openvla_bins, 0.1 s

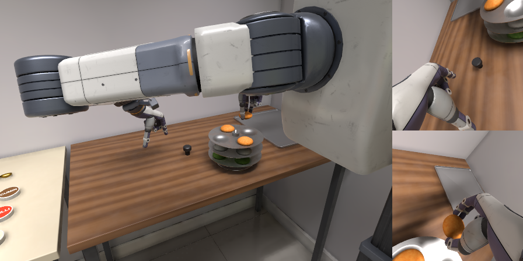R 196 -68 940, 3 90 42, 48 -39 79, 47, tips 16 15 125, 24 77 126, 6 77 125, -10 41 61, -22 40 55. L -146 27 869, 3 91 42, -53 37 -77, 71, tips 15 12 123, 15 -104 124, 6 -44 75, -10 -41 66, -21 -40 59. Base. Camera 484, -3 -91 -42

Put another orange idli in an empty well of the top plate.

116 129 112 128 119 123 86 128 128 128 128 128 128 128 128 128 128 128 128 128 128 128 128 128 128 128 128 128 188 128 128 128 128 128 128 128 128 128 128 128 128 128 128 128 128 128 128
